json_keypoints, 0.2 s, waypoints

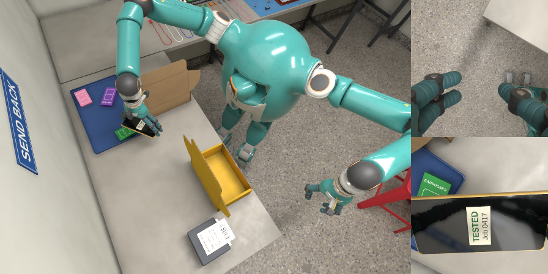R 515 -257 151, 1 -1 -100, -24 97 -2, 126, tips 0 -81 142, 12 80 143, -12 80 143. L 393 432 191, 6 0 -100, -1 -100 0, 40, tips 0 29 145, 12 -28 147, -12 -28 146. Base. Camera 782 209 956, -41 -25 -88, -59 81 5
{"right": {"points": [514.1, -255.5, 270.7, 532.9, -327.9, 151.8, 497.8, -186.1, 149.6], "thumb": [0.0, -80.9, 142.2], "index": [11.5, 80.1, 142.9], "middle": [-11.5, 80.1, 143.3]}, "left": {"points": [386.3, 431.9, 311.0, 392.9, 402.3, 191.1, 393.2, 462.0, 191.2], "thumb": [0.0, 29.2, 145.2], "index": [11.5, -27.6, 146.6], "middle": [-11.5, -27.7, 146.4]}, "base": [0.0, 0.0, 0.000]}

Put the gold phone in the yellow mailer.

{"right": {"points": [477.0, -217.0, 263.7, 487.7, -290.1, 144.2, 468.8, -145.2, 143.2], "thumb": [0.0, -71.2, 145.9], "index": [11.5, 72.7, 146.1], "middle": [-11.5, 72.7, 146.4]}, "left": {"points": [386.0, 432.1, 310.8, 392.6, 402.4, 191.0, 393.0, 462.2, 191.1], "thumb": [0.0, 29.3, 145.2], "index": [11.5, -27.7, 146.6], "middle": [-11.5, -27.8, 146.4]}, "base": [-0.1, 0.0, 0.000]}
